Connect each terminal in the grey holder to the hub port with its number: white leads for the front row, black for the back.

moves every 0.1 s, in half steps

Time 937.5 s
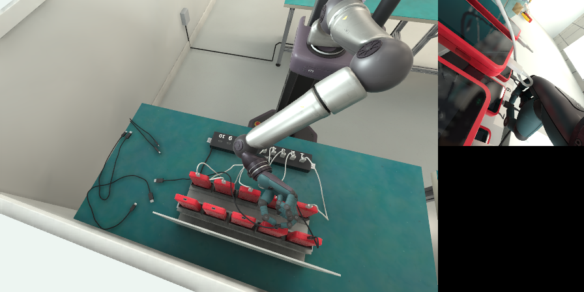C563 R527635261478496403597495478001t517534606i519557610m506545563r490543556l478541551e573574331

Rt503518489i504480485
R499502502
hold
hold
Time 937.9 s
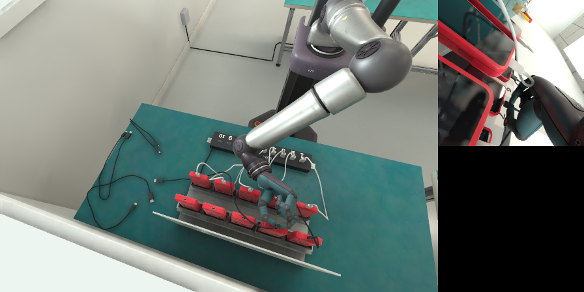C563 R527635261478496403597495478001t517534607i518557610m506545563r490543556l478541551e573575331

R500498503
R502494501499502502500
R503494500500504503500
R504492498
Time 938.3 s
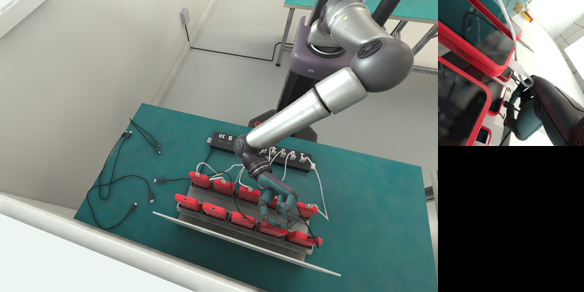C563 R527635261477496403597495477001t517534607i518557610m506545563r490543556l478541551e574574331

R504494498500504503500
hold
R501498498
R500500500
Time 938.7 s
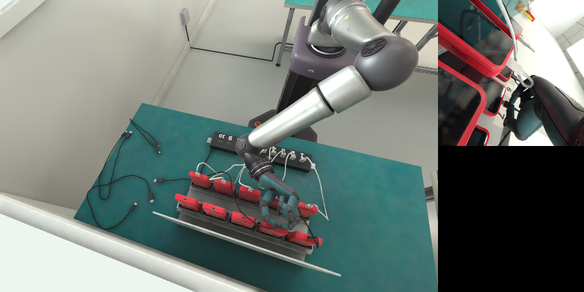C563 R528634260476496403597496476001t517534607i518557609m506545563r490543556l478541551e575573331

R500502500
R500504503
hold
R499504504
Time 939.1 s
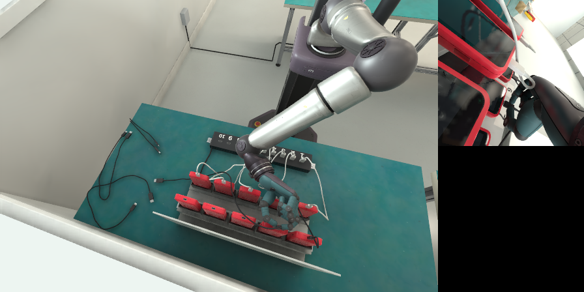C563 R528635260476496403597496476001t517534607i518557609m506545563r490543556l478541551e575574331

hold
hold
hold
R499498502500498500500
R499494502502496501500
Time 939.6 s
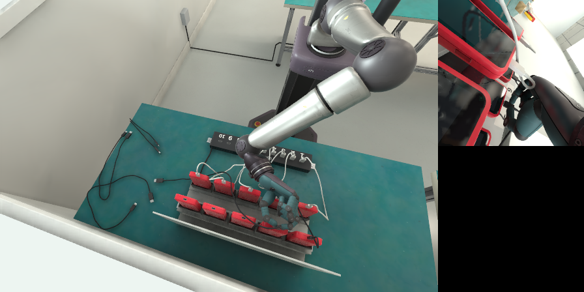C563 R528635260476496403597496476001t517534607i518557609m506545563r490543556l478541551e575574331

hold
R500492500502498504500
hold
hold
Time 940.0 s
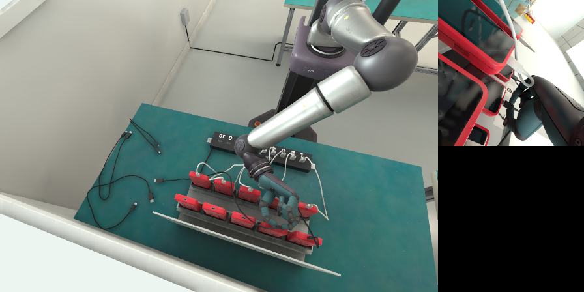C563 R528634260477496403597498477001t517534607i518557609m506545563r490543556l478541551e575574331

R500498500
R500500500
R499502502
hold
R500504503
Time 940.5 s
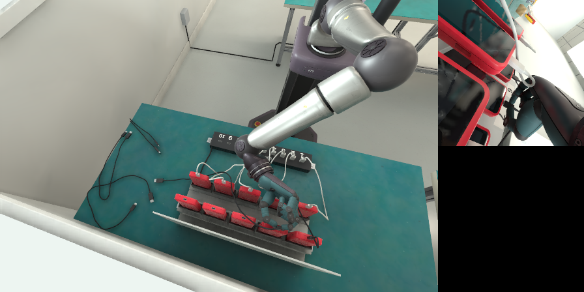C563 R528635260477496403597498477001t517534607i518557609m506545563r490543556l478541551e575574331

R500504503
hold
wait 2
R499498502500498500500
R499494502500498503500
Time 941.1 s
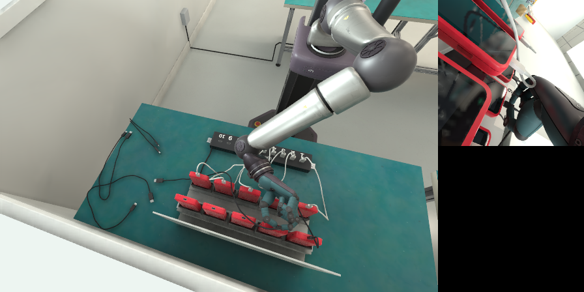C563 R528635260477496403597498477001t517534607i518557609m506545563r490543556l478541551e575574330

R499492502501498508500
R500492503504500515500
R500494503506500519500
R502496501507502520500
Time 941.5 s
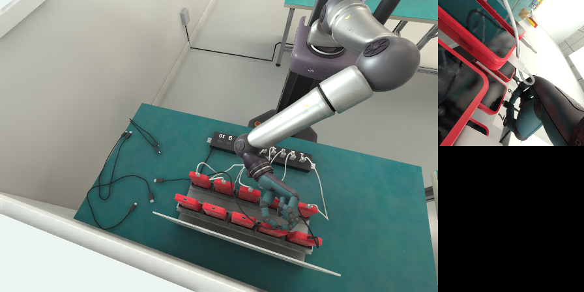C563 R528634260478496402597504478001t517534607i518557609m506545563r490543556l478541551e576574330

R502500501505502516500
hold
R500502503
R499502502
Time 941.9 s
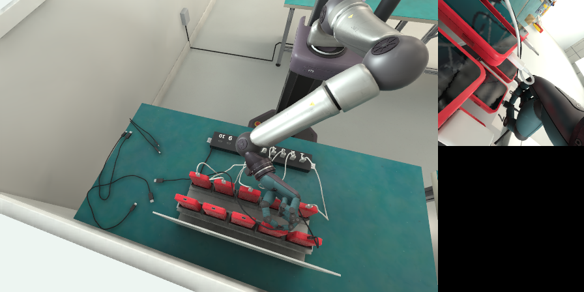C563 R528635259478497403597511478001t517534607i518557609m506545563r490543556l478541551e579573330

R499504502
hold
hold
hold
hold
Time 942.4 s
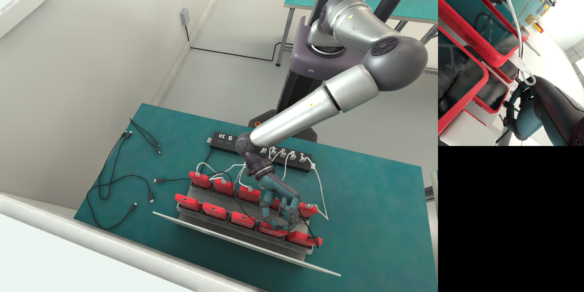C563 R528635259478497403597512478001t517534607i518557609m506545563r490543556l478541551e578573330

R499500504
hold
hold
R499500504
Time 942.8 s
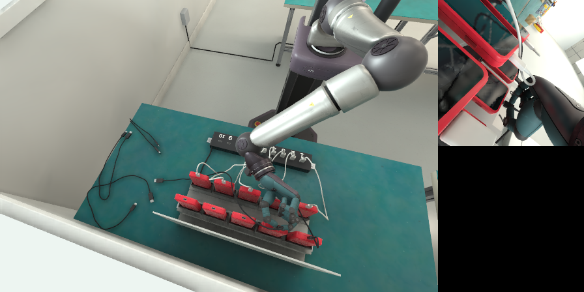C563 R528635260478497403597512478001t517534607i518557609m506545563r490543556l478541551e578573330

R501500506
hold
hold
R499500504
